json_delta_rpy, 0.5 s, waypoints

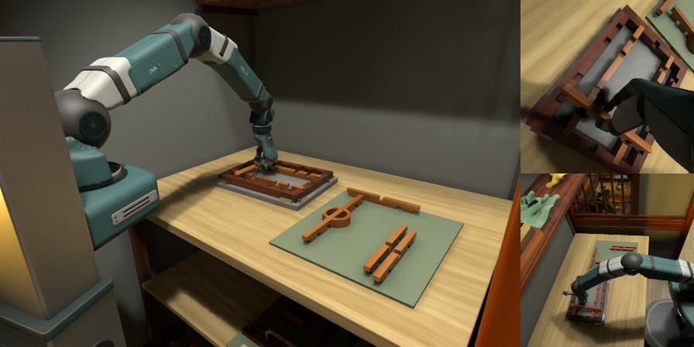R 691 -78 48, 23 56 -80, -27 -75 -61, 4, tips 16 33 124, 16 58 125, 7 46 62. Base. Camera -347 -526 452, 86 37 -36, 38 -92 -3

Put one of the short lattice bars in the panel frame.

{"arm": {"position": {"x": 0.2, "y": 0.1, "z": -0.6}, "rotation": {"roll": -0.2, "pitch": 0.0, "yaw": 0.0}, "grip": 0.14, "thumb": {"thumb_x": -0.1, "thumb_y": -6.5, "thumb_z": 0.0}, "index": {"index_x": -1.1, "index_y": 8.4, "index_z": 1.1}, "middle": {"middle_x": 0.0, "middle_y": -2.0, "middle_z": 5.5}}, "base": {"forward": 0.2, "left": 0.0, "turn_left": 0.0}}
